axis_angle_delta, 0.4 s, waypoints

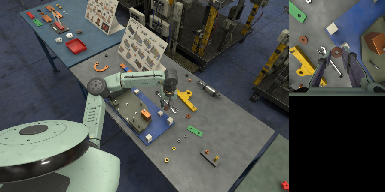R 690 -247 96, 1 0 -100, -39 92 -1, 32. Base. Camera 39 -307 1005, 59 18 -79, 29 -96 0

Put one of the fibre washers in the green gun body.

position: -0.3 15.9 2.5; rotation: 0.00 0.07 1.00 7.8; gripper: 2.1
base: 0.0 0.0 0.0
